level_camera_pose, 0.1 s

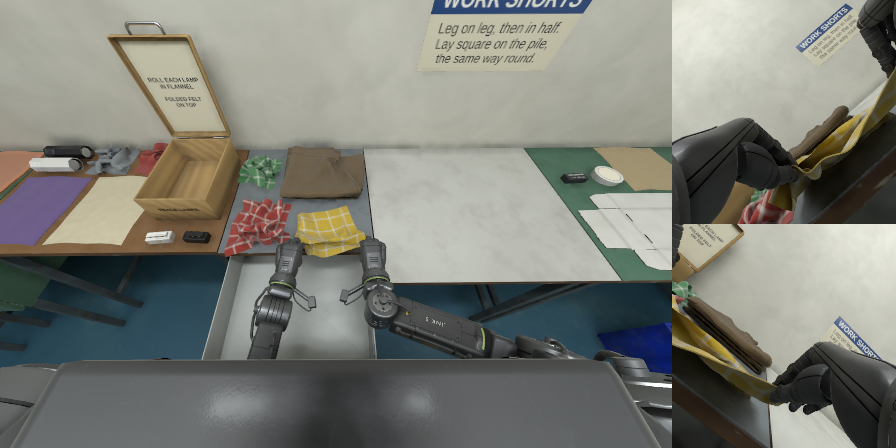R 80 568 308, -1 73 68, -1 -68 73, 0, tips 14 35 106, 19 44 106, 4 41 106, -11 38 103, -23 40 92. L -101 570 307, 10 66 75, -8 75 -65, 0, tips 13 -33 105, 19 -43 106, 4 -42 107, -10 -37 102, -23 -39 92. Base. Head 0 56. Camera 1409, 0 83 56, 100 0 0
R520642327499573568499432573000t500500500i500500500m500500500r500500500l500500500 L475642327510566575492575435000t500500500i500500500m500500500r500500500l500500500 B500500500 E500500

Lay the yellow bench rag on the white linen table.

R520633328498579561497439579000t501521492i497488495m501495497 L474633328507575566492566425000t501480492i498510497m500507496r500501499 E499500
